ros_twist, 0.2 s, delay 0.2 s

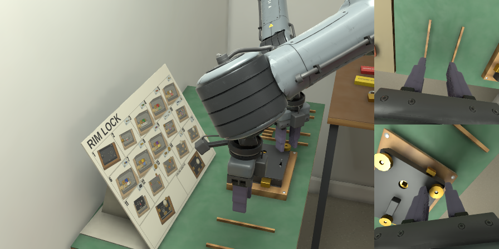R 234 -92 65, 0 0 -100, -73 -68 0, 32. L 283 250 130, 0 0 -100, 0 -100 0, 40. Base. Camera 124 1078 826, 27 -81 -52, -95 -31 -2

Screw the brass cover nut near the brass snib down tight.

right_twist: {linear: {x: 0.000, y: 0.001, z: -0.002}, angular: {x: 0.00, y: 0.00, z: 2.13}}
right_gripper: {position: 0.032}
left_twist: {linear: {x: 0.000, y: 0.000, z: 0.000}, angular: {x: 0.00, y: 0.00, z: 0.00}}
left_gripper: {position: 0.040}
cmd_vel: {linear: {x: 0.000, y: 0.000}, angular: {z: 0.00}}
